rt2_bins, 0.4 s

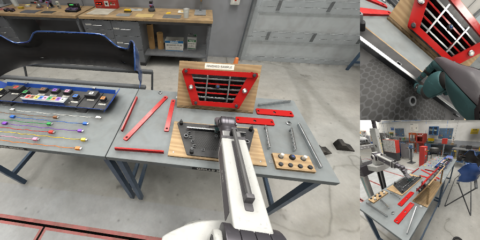R 656 -93 31, 3 0 -100, 98 -18 3, 0, tips 16 40 122, 16 64 122, 7 33 70, -8 29 65, -17 31 57. Base. Head -3 47. Camera 33 167 803, 68 -4 -73, -5 -100 0

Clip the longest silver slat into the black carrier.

0 128 128 128 128 128 128 231 128 118 128 128 133 129 127 130 138 128 129 137 127 129 135 128 128 128 128 128
